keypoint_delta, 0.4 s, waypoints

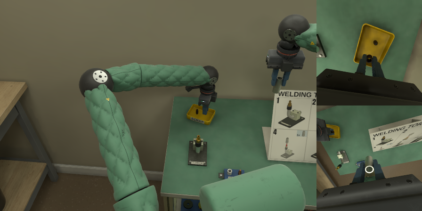R 390 675 821, 0 100 0, 99 0 -13, 24. L 167 986 1011, -1 100 0, 38 0 93, 17. Camera 1038, -4 68 73, 100 6 0

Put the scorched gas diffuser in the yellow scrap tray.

R500500500524500498476500504 L499531502507500508498500488
